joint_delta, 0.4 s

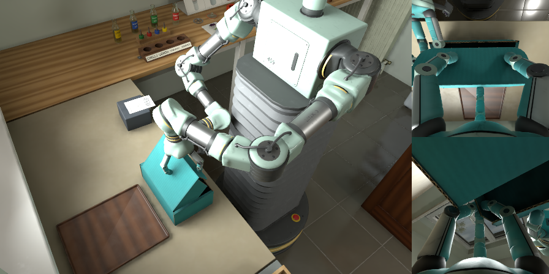R joints 33 32 -94 113 -24 -106 103, 481 -112 122, 100 1 -3, 2 50 87, 0, tips 0 -8 146, 8 4 147, -5 1 145. L joints 77 12 -84 83 124 -117 49, 489 14 164, -14 1 -99, -49 87 8, 93, tips 0 56 147, 48 -26 147, -46 -27 147. Torso joints 447. Base. Camera 789 549 989, -39 -54 -75, -83 56 2

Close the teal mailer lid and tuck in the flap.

R500500501501503500499510t500516491i477487484m518492487 L492493503472502498479499t500499500i501498500m499500501 B500500500
